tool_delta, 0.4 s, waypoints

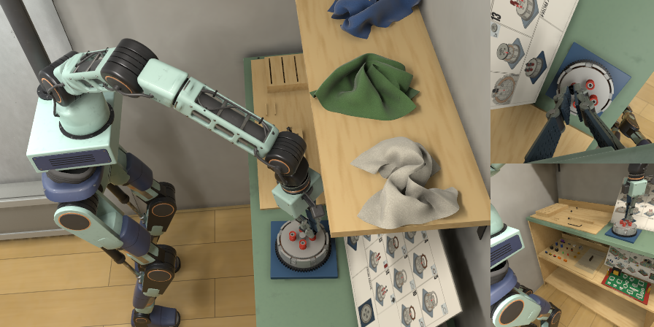R 48 1145 731, 17 98 1, -71 13 -69, 9. Base. Camera 2109, -7 77 63, 100 9 0

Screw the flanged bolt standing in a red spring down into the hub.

R500500501500500501491 B500500500
